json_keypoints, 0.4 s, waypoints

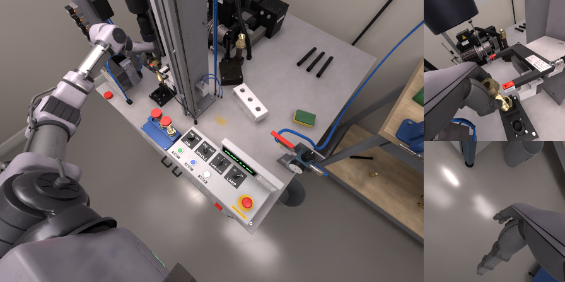R 7 -414 589, -67 -19 -71, 73 -5 -68, 96, tips 15 -12 123, 26 106 124, 5 106 125, -16 106 122, -40 102 103. L 504 616 1029, 2 -24 -97, -100 0 -2, 15, tips 16 -31 124, 22 -61 125, 5 -61 125, -12 -42 56, -28 -40 51. Base. Head 40 68. Camera 203 36 1635, 29 24 -93, 64 -77 0
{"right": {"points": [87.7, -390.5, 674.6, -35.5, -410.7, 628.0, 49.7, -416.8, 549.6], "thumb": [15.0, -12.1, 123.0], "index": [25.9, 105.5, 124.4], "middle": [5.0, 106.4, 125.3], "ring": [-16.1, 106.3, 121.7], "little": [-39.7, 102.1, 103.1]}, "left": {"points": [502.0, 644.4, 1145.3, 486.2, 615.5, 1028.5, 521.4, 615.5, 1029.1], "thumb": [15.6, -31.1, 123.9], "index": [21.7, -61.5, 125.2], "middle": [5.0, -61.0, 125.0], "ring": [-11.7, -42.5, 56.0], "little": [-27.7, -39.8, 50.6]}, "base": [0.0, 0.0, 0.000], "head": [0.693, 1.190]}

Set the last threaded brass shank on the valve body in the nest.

{"right": {"points": [88.0, -390.3, 674.6, -35.2, -410.5, 628.0, 50.0, -416.6, 549.5], "thumb": [15.0, -12.0, 123.1], "index": [25.9, 105.4, 124.4], "middle": [5.0, 106.3, 125.3], "ring": [-16.1, 106.2, 121.8], "little": [-39.7, 102.0, 103.2]}, "left": {"points": [511.1, 634.4, 1146.5, 504.0, 609.8, 1028.8, 524.3, 610.0, 1029.3], "thumb": [20.7, -67.1, 106.8], "index": [19.7, -42.3, 117.1], "middle": [5.0, -43.2, 116.1], "ring": [-11.6, -42.5, 55.9], "little": [-27.5, -39.9, 50.5]}, "head": [0.690, 1.189]}
